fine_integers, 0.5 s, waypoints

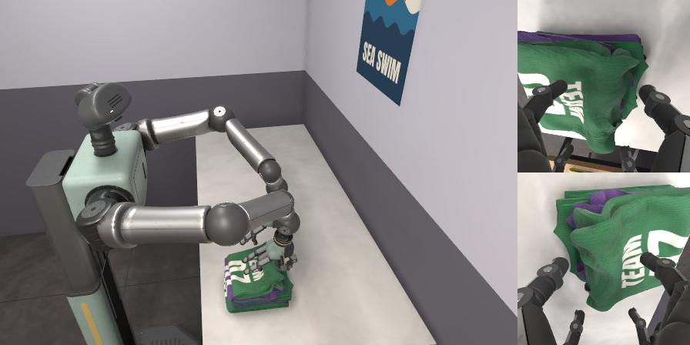R 545 -145 970, -14 16 -98, -99 -1 14, 79, tips 0 -49 145, 23 103 129, 0 48 146, -23 102 129. L 548 -12 968, -14 -6 -99, 99 -2 -14, 79, tips 0 49 145, 23 -102 130, 0 -48 147, -23 -102 129. Base. Camera 365 -1031 1939, 12 83 -54, 99 -15 -1
54484,-14477,96994,-21978,21953,3285,7913,0,-4884,14495,2303,10287,12888,0,4799,14641,-2303,10229,12910,54815,-1221,96826,-21902,-21665,2178,7934,0,4913,14499,2303,-10221,12960,0,-4791,14652,-2303,-10222,12893,0,0,0

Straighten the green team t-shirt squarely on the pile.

52718,-14524,98515,-22566,22322,4289,7965,0,-4922,14493,2303,10279,12897,0,4867,14605,-2303,10150,12972,52881,-1191,97972,-21278,-21112,3142,7978,0,4985,14469,2303,-10254,12937,0,-4819,14641,-2303,-10229,12885,-18,-17,-3
